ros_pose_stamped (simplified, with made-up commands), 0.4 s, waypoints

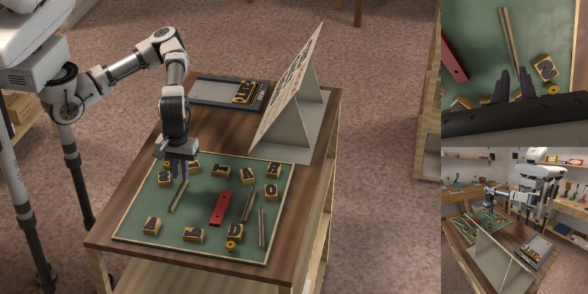R 634 -96 71, 1 0 -100, -100 0 -1, 18. Base. Camera 1181 -1363 1226, -25 75 -61, 96 28 -5
pose: {position: {x: 0.6343, y: -0.0959, z: 0.0707}, orientation: {x: -0.707, y: 0.707, z: -0.002, w: 0.003}}
gripper: {position: 0.0179}
base: {forward: 0.0000, left: 0.0000, turn_left: 0.000}

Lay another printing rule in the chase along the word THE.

pose: {position: {x: 0.6322, y: -0.1202, z: 0.0696}, orientation: {x: -0.707, y: 0.708, z: -0.004, w: 0.001}}
